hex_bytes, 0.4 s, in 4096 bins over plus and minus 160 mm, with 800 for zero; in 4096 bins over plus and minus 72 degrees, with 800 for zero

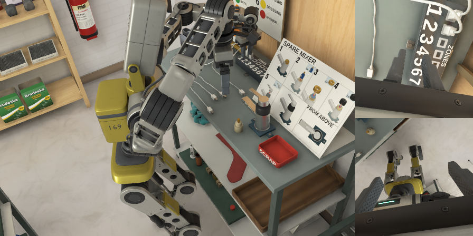R 54 625 817, 0 100 0, 5 0 -100, 110. L 212 961 1423, -6 99 13, 89 -1 46, 28. Base. Camera 1085, -8 68 73, 99 12 0

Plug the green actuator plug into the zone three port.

8008008008008008000007353CB8BE7F15237E8ACD800800800
